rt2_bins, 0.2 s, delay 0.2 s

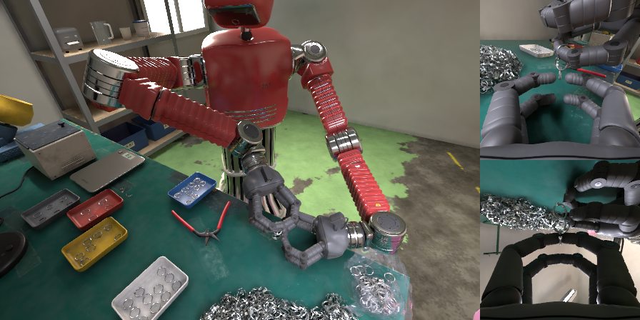R 671 -49 782, 85 16 -50, -21 98 -5, 0, tips 18 -5 131, 18 8 131, -18 5 130, -18 -5 130. L 648 -45 720, -20 -98 -9, -97 19 14, 12, tips 19 14 131, 18 -14 131, -18 -14 131, -18 14 131. Camera 979 -168 1207, -81 10 -58, 17 98 -6

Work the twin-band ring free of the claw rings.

0 128 128 128 128 128 128 255 128 128 128 128 127 127 128 128 128 128 128 128 128 128 128 128 128 128 230 128 128 128 128 128 128 128 128 128 128 128 128
